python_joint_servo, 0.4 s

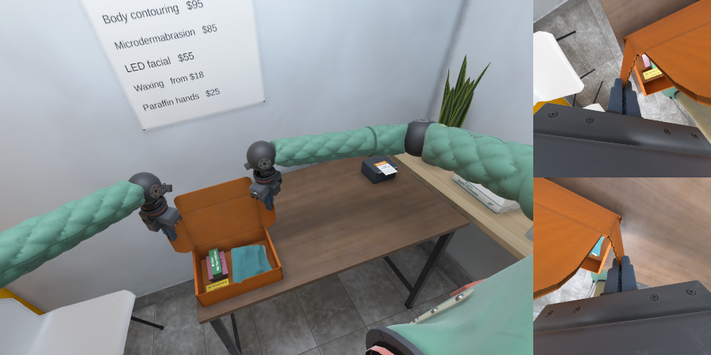R joints 71 22 -80 106 73 -96 49, 682 77 231, 0 0 -100, 53 -85 0, 2. L joints 100 64 -116 110 88 -72 3, 709 408 231, 0 0 -100, -66 -75 0, 3. Torso joints 815. Base. Camera 100 245 856, 74 -22 -64, -37 -92 -12
right.servo_j([1.232, 0.386, -1.405, 1.841, 1.272, -1.680, 0.858])
right.gripper.move(0.002)
left.servo_j([1.752, 1.118, -2.029, 1.916, 1.541, -1.265, 0.058])
left.gripper.move(0.003)
torso.move(0.815)
base.move(0.000, 0.000, 0.000)

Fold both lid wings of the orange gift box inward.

right.servo_j([1.221, 0.369, -1.396, 1.841, 1.259, -1.690, 1.053])
right.gripper.move(0.004)
left.servo_j([1.745, 1.117, -2.021, 1.935, 1.531, -1.267, 0.269])
left.gripper.move(0.004)
